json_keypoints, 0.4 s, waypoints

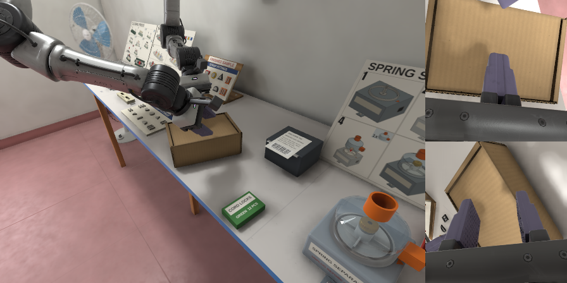R 513 -13 137, 5 63 -77, 56 -66 -50, 46. L 415 33 135, 65 -27 -71, -38 -93 0, 0. Base. Camera 949 -313 446, -66 48 -58, 62 79 -5
{"right": {"points": [507.2, -88.5, 229.2, 494.7, 9.1, 153.0, 531.9, -34.2, 120.0]}, "left": {"points": [336.8, 64.4, 220.2, 411.3, 23.3, 135.0, 418.8, 41.8, 135.0]}, "base": [0.0, 0.0, 0.000]}

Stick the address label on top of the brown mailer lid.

{"right": {"points": [511.0, -88.1, 231.4, 498.6, 8.9, 154.5, 536.5, -34.3, 122.1]}, "left": {"points": [340.8, 64.5, 221.4, 415.5, 23.2, 136.4, 423.2, 42.0, 136.5]}, "base": [88.4, 2.0, 0.000]}
